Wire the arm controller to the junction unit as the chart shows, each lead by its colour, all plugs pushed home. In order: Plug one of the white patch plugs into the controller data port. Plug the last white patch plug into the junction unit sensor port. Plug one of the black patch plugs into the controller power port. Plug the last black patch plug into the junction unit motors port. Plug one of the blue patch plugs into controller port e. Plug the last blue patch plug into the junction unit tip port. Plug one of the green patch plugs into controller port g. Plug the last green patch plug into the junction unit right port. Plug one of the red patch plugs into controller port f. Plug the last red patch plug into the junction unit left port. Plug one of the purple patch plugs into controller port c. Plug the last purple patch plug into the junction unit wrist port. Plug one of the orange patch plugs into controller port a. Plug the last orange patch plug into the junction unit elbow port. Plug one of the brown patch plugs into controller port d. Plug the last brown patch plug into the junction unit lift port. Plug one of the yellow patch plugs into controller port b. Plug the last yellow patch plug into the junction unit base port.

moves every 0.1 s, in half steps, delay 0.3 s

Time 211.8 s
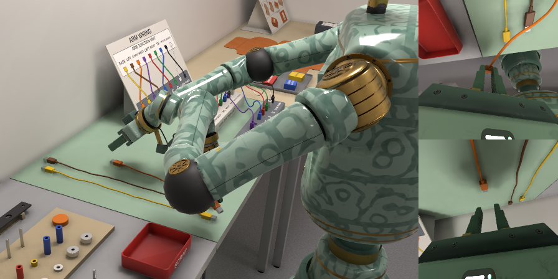C527 R445667561435570527461500408027e541606581 L514661491524594476571499570015e500613431

R513544492500504500500
R512542494
R507532498
R503522500
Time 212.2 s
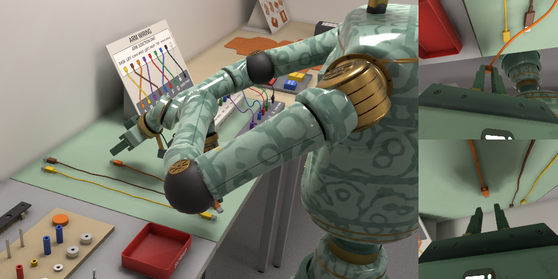C527 R447672561435571528460500408027e542609579 L514661491524594476571499570015e500613431

R500510500
hold
R501500498
R501500498500502500473
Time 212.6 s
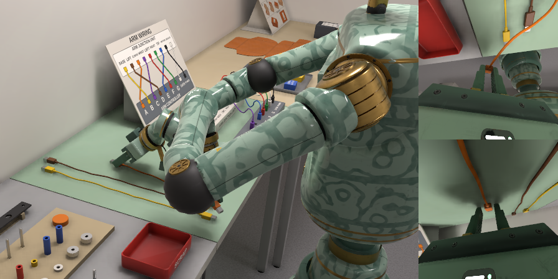C527 R448680560435571529459500409027e543612576 L514661491524594476571499570015e500613431

hold
hold
hold
hold
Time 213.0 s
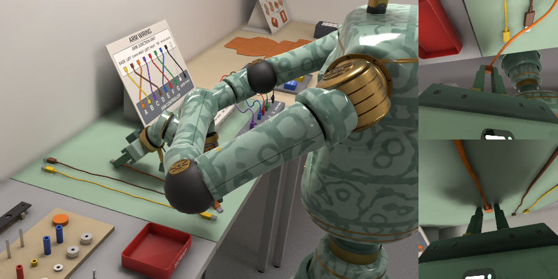C527 R448680560435571529458500409015e543613575 L514661491524594476571499570015e500613431

hold
R504486501 L496498502500498503500
R508472499501498498500e498484526 L490496507504496508500
R512452497504496498500 L481492513509492514500
R517438497508492496500 L471490516511486518500
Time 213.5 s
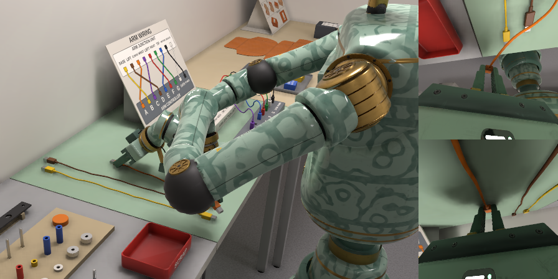C527 R449679560435571529458500409015e543612576 L514661491523594477571500570015e500613431

R522434501519478491500 L462488522515484523500
R525440506532466486500 L458486524517484527500
R526452512543454482500e499456546 L458484524517482527500
R527464514552444476500e498450543 L456484523517482527500
